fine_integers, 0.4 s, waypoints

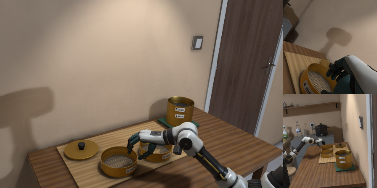R 621 -199 97, 50 8 -86, 85 14 50, 32, tips 15 23 124, 21 70 125, 4 70 125, -13 70 121, -28 73 109. Base. Camera 356 546 654, 30 -88 -36, -94 -34 6
62109,-19947,9656,17813,20841,5614,3238,1540,2296,12398,2121,7032,12533,402,7034,12531,-1282,7045,12149,-2751,7314,10913,0,0,0

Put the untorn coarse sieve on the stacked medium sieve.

62307,-20004,4935,17923,20892,5700,3204,1537,2305,12399,2118,7110,12523,406,6988,12525,-1286,7048,12146,-2760,7257,10912,0,-3,4
